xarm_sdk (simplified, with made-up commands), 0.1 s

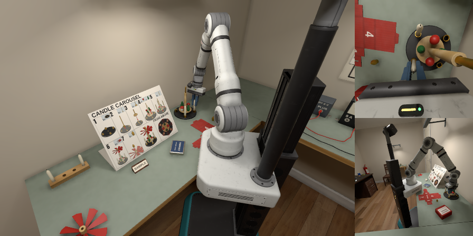R 245 -435 78, 7 17 -98, 92 -40 0, 12. Base. Camera 156 649 725, 15 -80 -58, -98 -18 -1
arm.set_servo_cartesian([245.3, -434.6, 78.0, -179.9, -10.4, 66.6])
arm.set_gripper_position(91)
base.move(0.0, 0.0, 0.0)

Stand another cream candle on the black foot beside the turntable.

arm.set_servo_cartesian([245.3, -434.7, 69.8, -179.9, -10.5, 66.6])
arm.set_gripper_position(74)
base.move(0.2, 0.0, 0.0)
